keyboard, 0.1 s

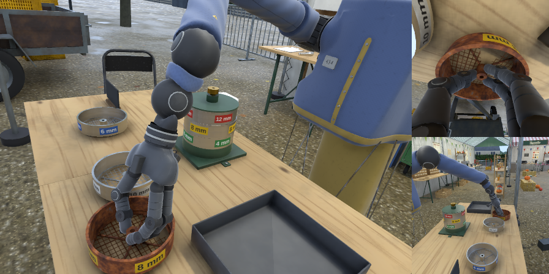R -104 414 378, -22 91 -34, 82 -1 -57, 11, tips 0 -18 175, 15 16 177, -15 16 177. Camera 445, 4 46 88, 100 -9 0

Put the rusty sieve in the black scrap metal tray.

> x11 index 0 -2 -1
